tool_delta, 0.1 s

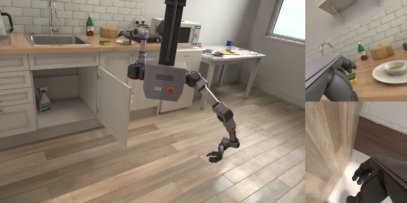R 560 1058 1357, -95 28 -16, 19 5 -98, 34, tips 15 22 124, 23 71 125, 5 72 126, -13 72 122, -33 72 109. L -204 376 2092, -25 80 54, 76 51 -41, 96, tips 15 12 123, 26 -106 124, 5 -106 125, -16 -106 122, -39 -99 105. Base. Camera 1199, 5 42 91, 99 -11 0

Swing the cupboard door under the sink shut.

R499506498500500500499t500500500i500500500m500500500r500500500l500500500 L498504499500500500500t500500500i500500500m500500500r500500500l500497499 B456475503
